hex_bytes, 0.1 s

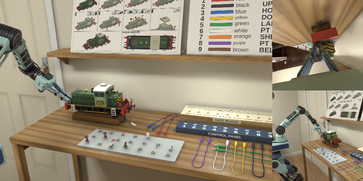R -384 461 1353, 76 57 -31, 38 -1 93, 11. Base. Camera 1376, -2 31 95, 100 5 0

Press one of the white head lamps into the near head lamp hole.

7FC8007FD800800800FFF800800800
